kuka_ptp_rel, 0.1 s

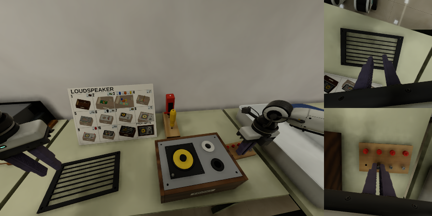R joints 69 89 -84 115 -96 77 30, 344 -440 816, 0 0 -100, -7 -100 0, 8. L joints 114 70 -106 124 -79 91 -108, 360 299 950, 0 0 -100, -33 95 0, 24. Torso joints 329. Base. Camera 154 -17 1308, 76 -15 -64, -19 -98 0

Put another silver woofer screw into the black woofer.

R: PTP_REL {A1 1.00, A2 0.31, A3 1.36, A4 0.66, A5 1.02, A6 2.14, A7 0.17}
R: GRIP(0.0)
